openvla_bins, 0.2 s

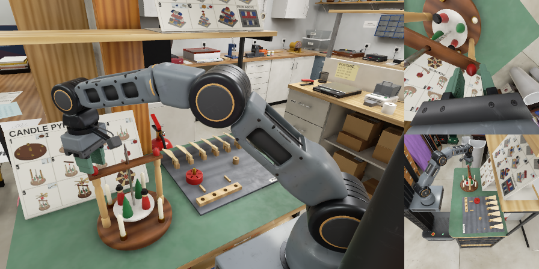R -291 78 613, -2 88 47, -29 44 -85, 33. Base. Camera 622, 2 -88 -47

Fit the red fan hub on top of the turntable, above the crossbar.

128 125 127 128 128 128 91 128 128 128
